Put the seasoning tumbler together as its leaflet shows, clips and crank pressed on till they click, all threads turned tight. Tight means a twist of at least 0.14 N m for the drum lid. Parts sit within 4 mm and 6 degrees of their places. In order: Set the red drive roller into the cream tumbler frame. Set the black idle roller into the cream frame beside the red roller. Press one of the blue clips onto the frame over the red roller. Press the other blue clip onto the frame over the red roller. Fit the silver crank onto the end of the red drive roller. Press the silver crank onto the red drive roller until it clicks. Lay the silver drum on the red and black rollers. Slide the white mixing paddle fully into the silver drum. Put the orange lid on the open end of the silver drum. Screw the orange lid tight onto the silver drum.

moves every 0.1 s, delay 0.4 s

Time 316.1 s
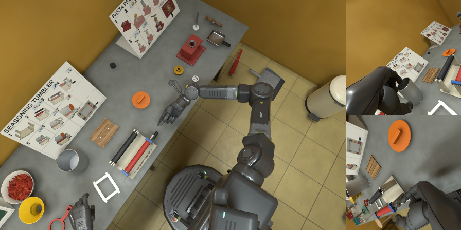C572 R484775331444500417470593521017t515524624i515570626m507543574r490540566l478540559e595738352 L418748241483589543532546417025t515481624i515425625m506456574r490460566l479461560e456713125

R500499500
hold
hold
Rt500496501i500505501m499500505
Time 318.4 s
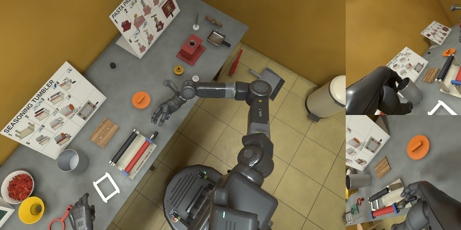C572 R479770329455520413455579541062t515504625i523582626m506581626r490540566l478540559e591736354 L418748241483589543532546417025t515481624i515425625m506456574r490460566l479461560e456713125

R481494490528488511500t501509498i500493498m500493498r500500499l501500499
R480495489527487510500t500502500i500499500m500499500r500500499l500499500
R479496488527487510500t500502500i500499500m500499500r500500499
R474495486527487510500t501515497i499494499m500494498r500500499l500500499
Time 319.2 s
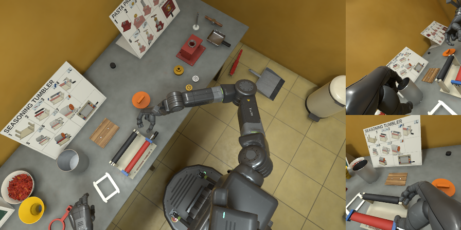C572 R464769322471569434421522557032t515521624i523569625m506569625r490540565l478539559e575738355 L418748241483589543532546417025t515481624i515425625m506456574r490460566l479461560e456713125

R448493473526485509500e445498487
R448494473526484509500e445496484
R448494472526484509500e447495480
R447495472524485509500e448492478
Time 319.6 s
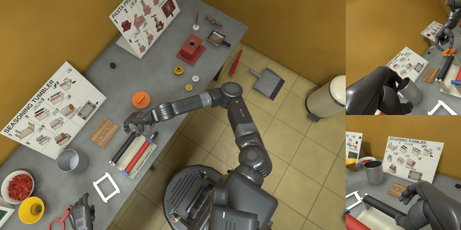C572 R450767315471585456410491543031t515524624i524570625m506570625r490540566l479539559e560741353 L418748241483589543532546417025t515481624i515425625m506456574r490460566l479461560e456713125

R446493472521486507500
R444494473515486504500
R443493473510487501500
R446494476505490499500
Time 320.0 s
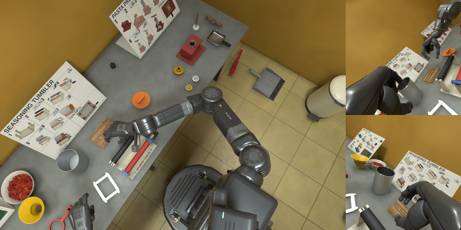C572 R429766305467592480406469515032t515524624i524570625m506570625r490540566l478539560e539739346 L417748241483589543532546417025t515481624i515425625m506456574r490460566l479461560e456713125

R453494479502493497500
R465495484500495497500
R477496490500497498500
R490498496
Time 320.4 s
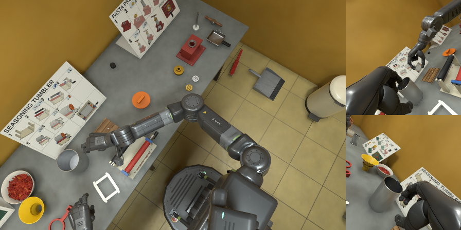C572 R407764294463593494408463489032t515524624i524570625m506570625r490540566l478539560e518733334 L417748241483589543532546417025t515481624i515425625m506456574r490460566l479461560e456713125

hold
R501498500499500501500
hold
hold
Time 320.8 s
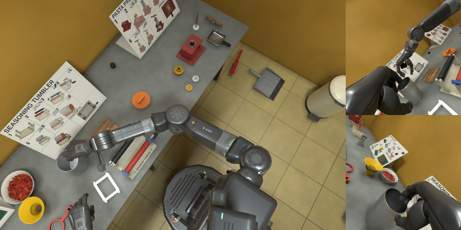C572 R392763286468594494408467481032t515524624i524570625m506570625r490540566l478539560e505726321 L417748241483589543532546418025t515481624i515425625m506456574r490460566l479461560e456713125

R501504500
R500510500
R500517500
R500522500
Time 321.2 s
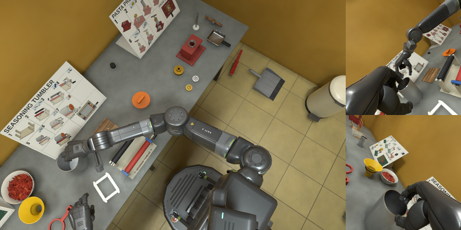C572 R391762286467594493408466481032t515523624i524570625m506570625r490540566l478539560e504726319 L417748241483589543532546417025t515481624i515425625m506456574r490460566l479461560e456714125

R500525500e498506494
R500525500e497501494
R500519500500500500500e497500494
R501514500
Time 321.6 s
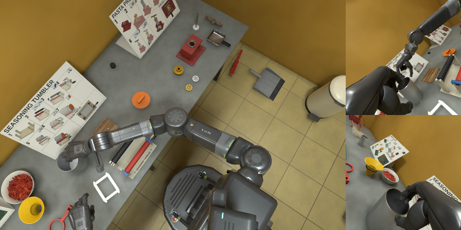C572 R391766286467594493408466481032t515524624i524570625m506570625r490540566l478539560e504728318 L417748241483589543532546418025t515481624i515425625m506456574r490460566l479461560e456713125

R501509499
R501505500
R501502500
hold
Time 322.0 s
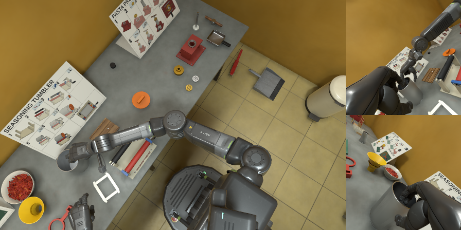C572 R390775286467594493408467481032t515523624i524570625m506570625r490540566l478539560e503730316 L417748241483589543532546418025t515481624i515425625m506456574r490460566l479461560e456713125

hold
hold
hold
R502498500
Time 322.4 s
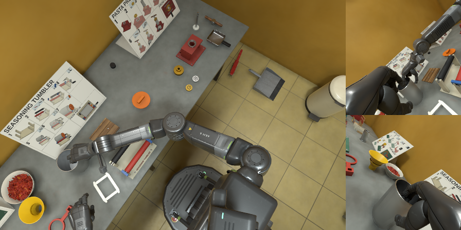C572 R390779285467594493408467481032t515523624i524570625m506570625r490540566l478539560e503731315 L417748241483589543532546417025t515481624i515425625m506456574r490460566l479461560e456713125

R503497500
R503497501
hold
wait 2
Rt500505500i500495500m500495500
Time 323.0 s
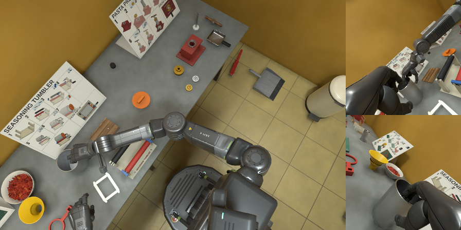C572 R391778285467594493408467481032t515523624i524570625m506570625r490540566l478539560e503731315 L417748241483589543532546418025t515481624i515425625m506456574r490460566l479461560e456713125

hold
Ri500494500m500495500
Rt500504500i500494500m500495500
Ri500494500m500495500
Rt500503500i500494500m500495500
Rt500503500i500494500m500494500
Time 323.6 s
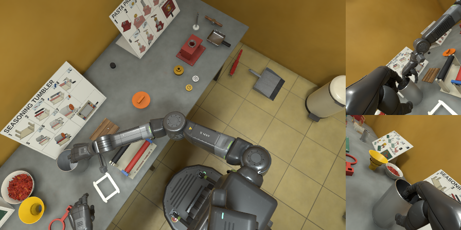C572 R391778286467594493408467481025t515527624i524567626m506566626r490540566l478539560e503731316 L417748241483589543532546418025t515481624i515425625m506456574r490460566l479461560e456713125

Rt500504500i500494500m500494500
Rt500504500i500494499m500494499
Rt500504500i499499499m500494499
Rt500504500m500500499
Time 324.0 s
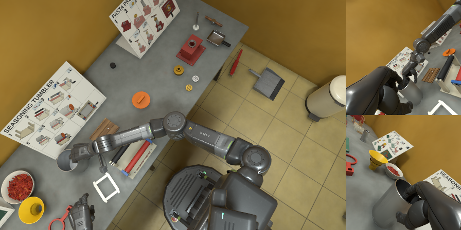C572 R391778286467594493408467481014t515531624i524559626m506560626r490540566l478539560e503731316 L417748241483589543532546417025t515481624i515425625m506456574r490460566l479461560e456713125

Rt500504500m500501500
Rt500506498i500497499m500496498
Rt502522491i498489496m499488495r500500498l501500498
Rt505535481i496482492m498481490r500500497
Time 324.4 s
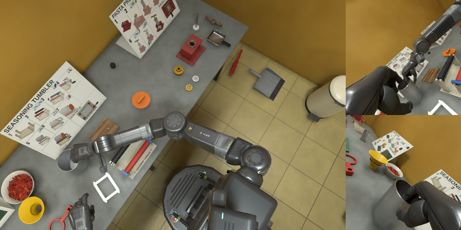C572 R391778286467594493408467481004t515535624i524554625m506553625r490540566l478539560e503731316 L417748241483589543532546418025t515481624i515425625m506456574r490460566l479461560e456713125

Rt506538477i496481491m498480488r500500497l501500497
Rt506538477i497481490m498480487r500500497
Ri499480490m497479487r500500497l501500497
Rt505536478r500500497
Rr500500497l500500498
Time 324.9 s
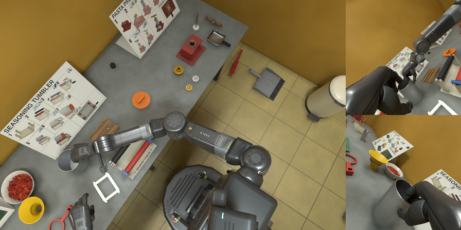C572 R391778286468594493408467481000t515540623i522553624m506552625r490540564l479539558e504731316 L417748241483589543532546417025t515481624i515425625m506456574r490460566l479461560e456713125

Rr500501497l500500498
hold
Rr500501498l500501498
hold
hold
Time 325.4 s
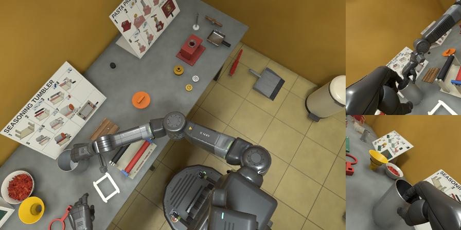C572 R391778286468594493408467481000t516541623i522553625m507552625r490540560l479539554e503731316 L417748241483589543532546417025t515481624i515425625m506456574r490460566l479461560e456713125

R501497500r499501499l500501499
R501494500
R501488500
R503479501t504536479m497479486r500502499l500501500
R507469502
R513459505500501502500
R520453509500502502500
